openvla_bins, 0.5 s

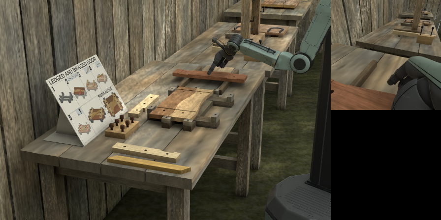R 255 -226 2787, -51 73 45, 28 -35 89, 75, tips 19 -8 148, 20 120 150, 8 52 89, -13 49 79. Base. Camera 870, -1 -93 -36

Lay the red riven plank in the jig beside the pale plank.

129 145 132 128 128 128 165 128 129 128 128 128 128 128 128 128 128 128 128 128 128 128
